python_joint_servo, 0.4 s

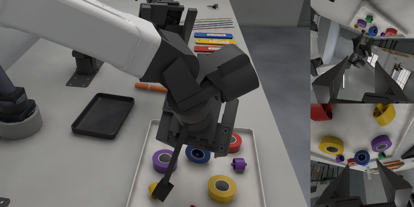R joints 23 18 101 36 58 -50, 421 -82 65, 12 63 -77, -98 19 -1, 75. L joints 14 -18 138 0 36 -18, 340 98 159, 30 -91 -29, 93 35 -12, 75. Camera 418 -519 464, -14 81 -56, 99 16 0
right.servo_j([0.394, 0.310, 1.763, 0.636, 1.009, -0.866])
right.gripper.move(0.075)
left.servo_j([0.237, -0.316, 2.406, -0.001, 0.625, -0.308])
left.gripper.move(0.075)

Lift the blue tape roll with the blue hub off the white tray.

right.servo_j([0.398, 0.318, 1.764, 0.628, 1.009, -0.865])
left.servo_j([0.237, -0.316, 2.406, -0.002, 0.624, -0.308])
